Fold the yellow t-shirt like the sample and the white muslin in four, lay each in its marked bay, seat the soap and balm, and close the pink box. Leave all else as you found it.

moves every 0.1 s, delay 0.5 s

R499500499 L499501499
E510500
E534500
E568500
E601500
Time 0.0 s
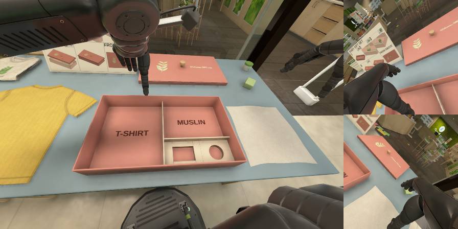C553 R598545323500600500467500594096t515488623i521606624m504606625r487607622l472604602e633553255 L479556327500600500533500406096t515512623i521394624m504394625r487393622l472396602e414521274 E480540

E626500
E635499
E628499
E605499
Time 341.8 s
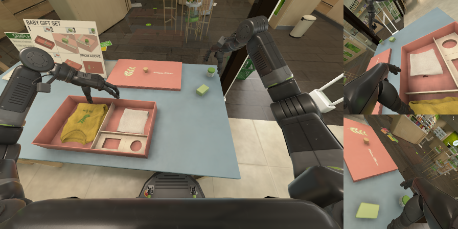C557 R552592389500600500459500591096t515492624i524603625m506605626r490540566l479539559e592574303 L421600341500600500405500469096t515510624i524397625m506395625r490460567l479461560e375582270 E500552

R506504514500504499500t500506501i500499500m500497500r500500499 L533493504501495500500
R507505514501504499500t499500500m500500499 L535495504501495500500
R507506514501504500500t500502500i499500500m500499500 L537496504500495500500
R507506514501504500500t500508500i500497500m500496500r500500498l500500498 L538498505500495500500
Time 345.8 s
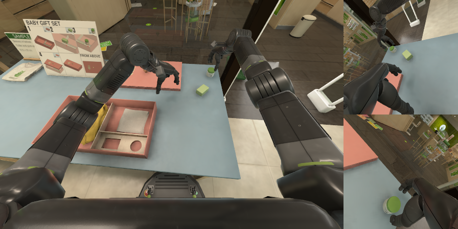C557 R562610415500600500481500598067t515506624i523588625m506588625r490540566l479539560e568562314 L492595353500600500421500438093t515508624i524399625m506399625r490460566l478461560e416586304 E500552

R500509499l500501500
R500508499
R500506500501501500500
hold
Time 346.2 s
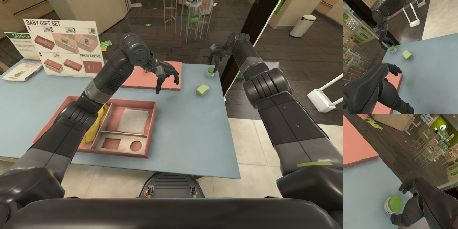C557 R562613415500600500481500598065t515507624i523587625m506588625r490540566l478539560e567562314 L492595353500600500421500438093t515508624i524399625m506399625r490460566l478461560e416586304 E500552

hold
hold
hold
Rt500506500i500495500m500495500
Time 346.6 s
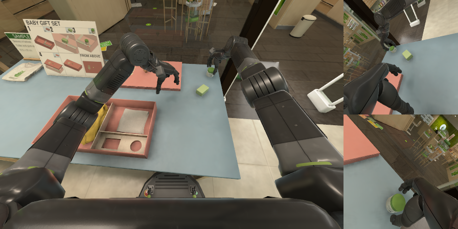C557 R562617415500600500480500598066t515506624i523587625m506588625r490540566l478539560e564562315 L492595353500600500421500438093t515508624i524399625m506399625r490460566l478461560e416586304 E500552

hold
Ri500495500m500495500
Rt500505500i500495500m500495500
Ri500495500m500495500
Rt500504500i500495500m500495500
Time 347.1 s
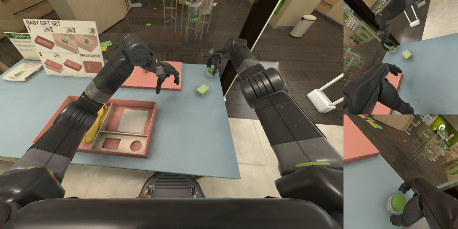C557 R562618415500600500481500598064t515507624i523586625m506586626r490540566l478539560e564562315 L492595353500600500421500438093t515508624i524399625m506399625r490460566l478461560e416586304 E500552

Rt500504500i500495500m500495500
Rt500504500i500495500m500495500
Rt500504500i500495500m500495500
Rt500501500i501500500m500499499
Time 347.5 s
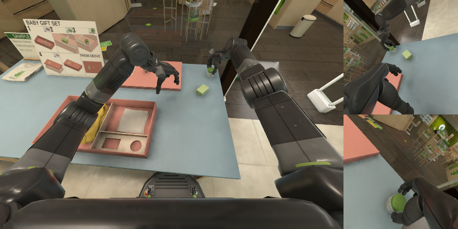C557 R562618415500600500481500598051t515514624i523580625m506580626r490540566l478539560e564562315 L492595353500600500421500438093t515508624i524399625m506399625r490460566l478461560e416586304 E500552

Rt500507500i500498500m500497499r500500499l501500499
Rt501512498i499496499m500495498r500500497l501500497
Rt501515497i499494499m500493498
Ri499494499r500500497l501500497
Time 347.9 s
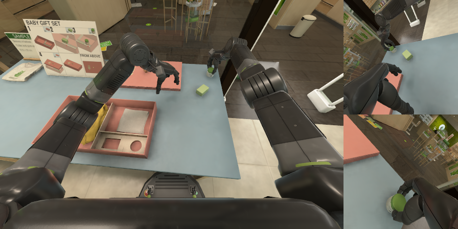C557 R562618415500600501481500598042t515516624i524574625m506574626r490540566l478539560e564562315 L492595353500600500421500438093t515508624i524399625m506399625r490460566l478461560e416586304 E500552

Rt501514498i499492499m500491498r500500497
Rl500500498
Rr499500497l500500498
hold
Rt501516497m500493498r500501497l500501498
hold
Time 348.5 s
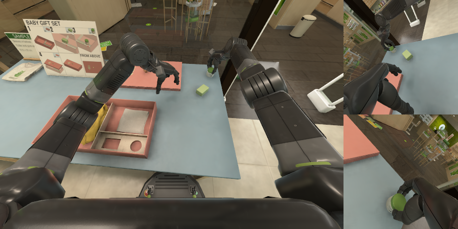C557 R563618415500600500481500598040t515519624i524574625m506574625r491540562l479539556e564562315 L492595353500600500421500438093t515508624i524399625m506399625r490460566l478461560e416586304 E500552

hold
Rr500501498l500501498
hold
hold
R500499498r499502499 Lt500499500i500501500m500501500
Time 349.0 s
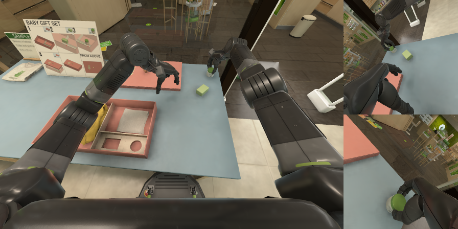C557 R562618415500600500481500598040t515518624i524573626m506574625r490541558l479541553e564562315 L492595353500600500421500438093t515508624i524399625m506399625r490460566l478461560e416586304 E500552

R500497498
R500495498 L501500499
R500493498
R500492498
R501492497499499500500 L501501500
R500490497
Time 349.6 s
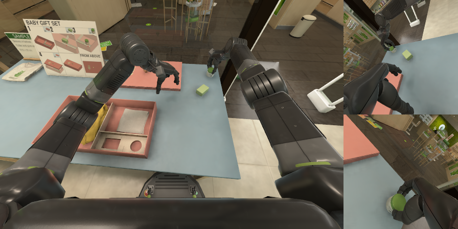C557 R563617415500600500481500598040t515518624i524573626m506574625r490543556l478541551e566564314 L492595353500600500421500438092t515507624i524400625m506400625r490460566l478461560e416586304 E500552

R500489497
R501489495 L501500499
R502487493500499500500
R504485488500498500500 L502500499
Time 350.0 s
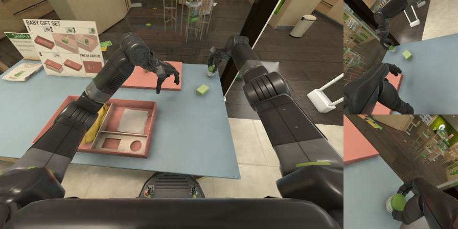C557 R563615415500600500481500598040t515518624i524573626m506574625r490543556l478541551e568565314 L493595353500600500421500438092t515507624i524400625m506400625r490460566l478461560e416585304 E500552

R507482483500497500500 L502501500
R510481477500496500500 L502501500
R510481474500496501500e534509484 L502501500
R510483471500495501500e534508483 L503500500
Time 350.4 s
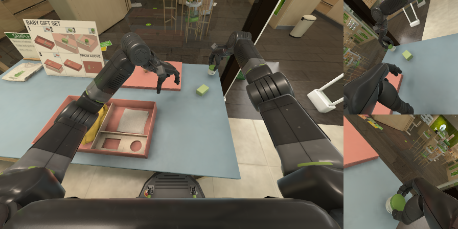C557 R563611414500600500481500598040t515518624i524573626m506574625r490543556l478541551e570565313 L493595354500600500421500438092t515507624i524400625m506400625r490460566l478461560e417585304 E500552

R510486468500495500500e533508481 L504500500
R511489464499494500500 L505501501
R511490459499493500500 L506501502
R511491453499493501500 L508501503500499499500
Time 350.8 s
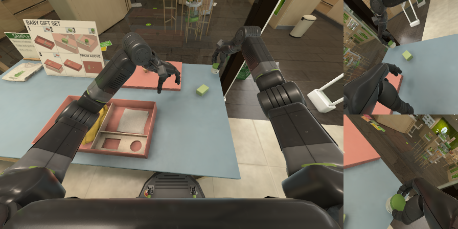C557 R566604407501600500476500597040t515518624i524573626m506574625r490543556l478541551e581569309 L494595354500600500421500438092t515507624i524400625m506400625r490460566l478461560e417585304 E500552

R510493448500492501500 L511501504
R510494445500491501500t500515497 L513502506501498500500
R508495445499491500500 L514502506501498500500
R504496447499491500500 L516503507
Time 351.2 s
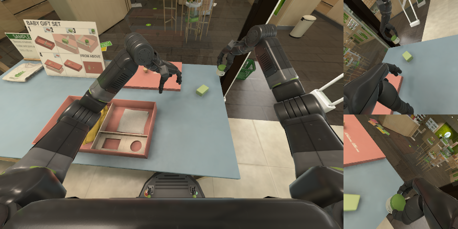C557 R570598395501600500469500595040t515518624i524573626m506574625r490543556l478541551e594574301 L496595355500600500421500438092t515507624i524400625m506400625r490460566l478461560e419585305 E500552

R500498450499492500500 L518503507500498500500
R498500452499491501500 L522504509
R497500452499491501500e524492465 L527505511500498500500
R497500453499491501500 L532507514501498500500
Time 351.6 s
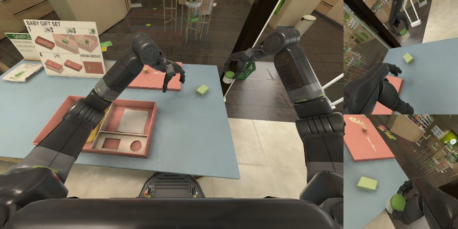C557 R574596374500600501459499591040t515518624i524573626m506574625r490543556l478541551e608578288 L500595357500600500422500437092t515507624i524400625m506400625r490460566l478461560e422585306 E500552

R496500454499491500500 L535508515501498500500
R496500456499492501500 L536508516501498500500
R496500459500492501500 L536509515501498499500
R496500463500493501500 L533510514501498499500e528484504
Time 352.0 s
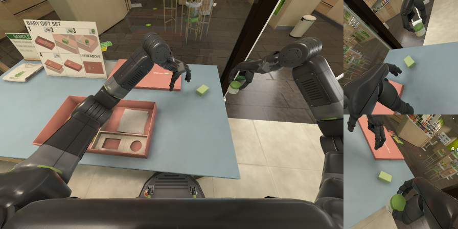C557 R574595353500600501448500585040t515518624i524573626m506574625r490543556l478541551e622577270 L510597361500600500424500435092t515507624i524400625m506400625r490460566l478461560e432583309 E500552

R496500467500494500500 L529509513501498500500e522478506
R495500472499495500500 L523509512501498500500e517477506
R495501475499495500500 L519510510e516482503
R496500479500496501500 L515509508500499499500e514485502
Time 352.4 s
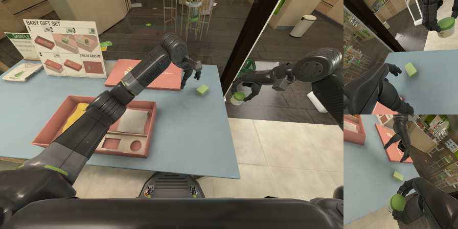C557 R573594335500600500439500579040t515518624i524573626m506574625r490543556l478541551e629571256 L524600367500600500426500433092t515507624i524400625m506400625r490460566l478461560e445580311 E500552

R496500481500497500500 L514508506500499499500e513487501
R495500483500497500500 L512509505e512490500
R493500485 L511509505e512492499
R494501487499498500500 L508508505501499500500e511494499
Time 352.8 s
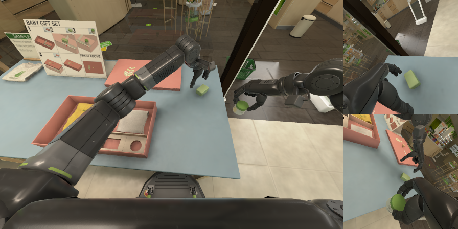C557 R571594325500600500433500574040t515518624i524573626m506574625r490543556l478541551e633564248 L533603372499600500427499432092t515507624i524400625m506400625r490460566l478461560e452573312 E500552

R494501488499498500500 L507509504e511496498
R494500491 L506508504e510496498
R494500492500499501500 L505508503e509496498
R494501493500499501500 L504507502e507496499
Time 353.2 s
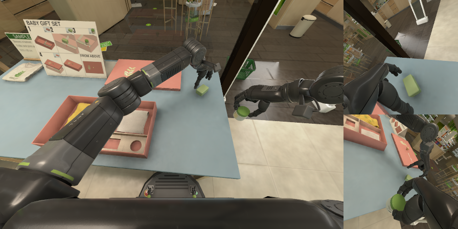C557 R570594317500600500430500571040t515518624i524573626m506574625r490543556l478541551e635550240 L540607375500600500428500431092t515507624i524400625m506400625r490460566l478461560e459567313 E500552

R495500494 L502506502e505497499
L501504501e503498500
hold
hold
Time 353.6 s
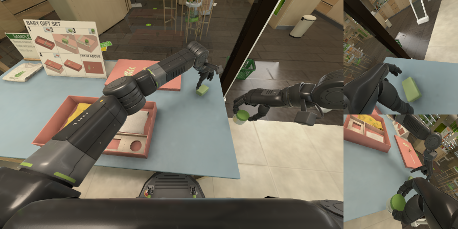C557 R568594314500600500428500570040t515518624i524573626m506574625r490543556l478541551e635546238 L542610376500600500428500430092t515507624i524400625m506400625r490460566l478461560e462566312 E500552

hold
hold
hold
hold
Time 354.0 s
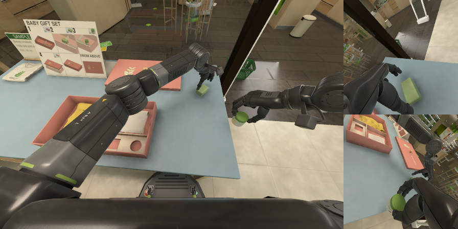C557 R566594312499600500428500569040t515518624i524573626m506574625r490543556l478541551e635543237 L543611377500600500428500430092t515507624i524400625m506400625r490460566l478461560e464565312 E500552

R499501500
Rt502515497i499492498m500493499
R498501500
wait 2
R499501499500500499500
L499502499t500498500i500502500
L499504499t500491502i500505501m500504500r500500499l501500499
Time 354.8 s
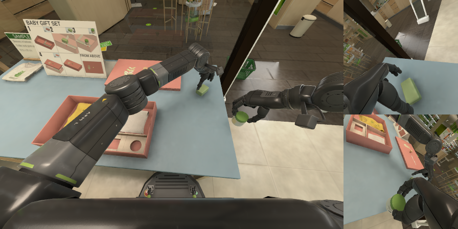C557 R566594312499600500428500569040t515518624i524573625m506574625r490543556l478541551e635544237 L543611377500600500428500430092t515507624i524400625m506400625r490460566l478461560e464565312 E500552

R499500500 L499507499500499499500t500498500i500502500m500502500e499498501
L499508500t500494501i500503501m500503500e500497501
L499509500t500487501i499507501m500506500r500500497l500500498e501498500
L500510499t500501500i500501500m500501500r500500501l500500501e502501500
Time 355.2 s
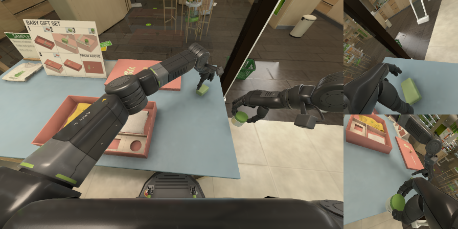C557 R566594312500600500428500569040t516518624i524573625m506574626r490543556l478541551e635544237 L543611377500600500428500430092t515507624i524400625m506400625r490460566l478461560e464565312 E500552

L500511499499500500500t500506499i500497499m500498500r500500501l500500501e503501499
L499511499e502501500
L499510500t500504499e501501499
L499510500e501502499
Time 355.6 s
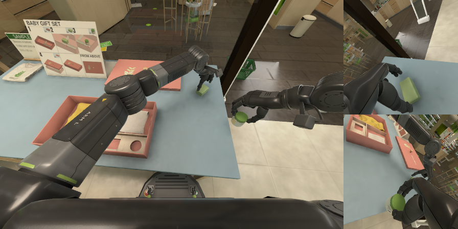C557 R566595312500600500428500569040t516518624i524573625m506574626r490543556l478541551e635545238 L543614377500600500429501430083t515501625i524404626m506403625r490460566l479461559e464565312 E500552

L499509500e502503499
L499508499e501503499
L499506499
hold
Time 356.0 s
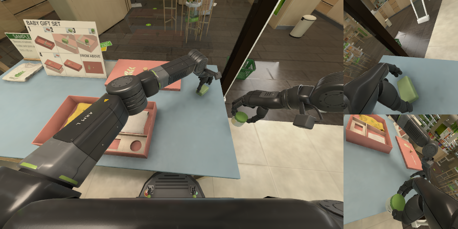C557 R566595312500600500428500569040t516518624i524573625m506574626r490543556l478541551e635545238 L544618377500600499429500430083t515502625i524404625m506403625r490460566l479461559e465565312 E500552

hold
L499500500
hold
Rt500515498 Lt500498500i500503500m500503500
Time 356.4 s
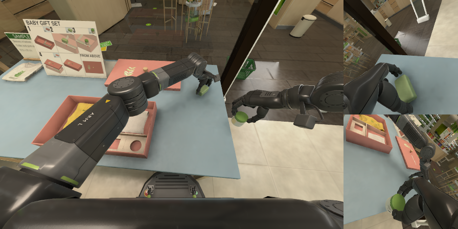C557 R566594312500600500428500569040t516518624i524573625m506574626r490543556l478541551e635545238 L543621377500600499429500430085t515503625i524403625m506403625r490460566l479461559e465566311 E500552

Lt500496500i500505500m500505500
Lt500496500i500505500m500505500
Lt500496500i500505500m500505500
Lt500496500i500505500m500505500
Lt500496500i500505500m500505500
Lt500497500i500505500m500505500
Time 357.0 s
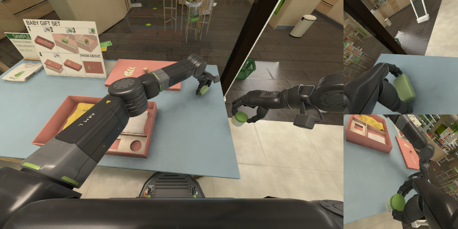C557 R566594312500600500428500569040t516518624i524573625m506574626r490543556l478541551e635545238 L543622377500600499429500430084t515503625i524404625m506404625r490460566l479461559e465567311 E500552

Lt500496500i500505500m500505500
Lt500499500i500501500m500501500
Lt500492500i500502500m500502499r500500499l500500499
Lt501486500i500505500m500505499r500500497l500500497
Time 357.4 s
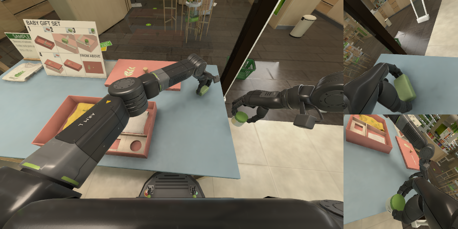C557 R566594312500600500428500569040t515518625i524573625m506574626r490543556l478541551e635545238 L543622377500600499429500430072t515497625i524411625m506410625r490460566l479461559e465566311 E500552

Lt501485500i499507500m500506499l501500497
Lt501484500i499509500m500508499r500500497
Lr500500497l501499498
Ll500500498
Lr500500497l500500498
Ll500500498
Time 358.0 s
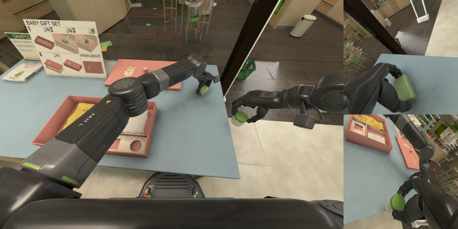C557 R566594312500600500428500569040t515518625i524573625m506574626r490543556l478541551e635545238 L543622377500600499429500430066t515495624i524414625m506414625r490460565l479461558e465567311 E500552

Lr500499497l500499498
hold
hold
L499498499t500485499r500499498l500499498
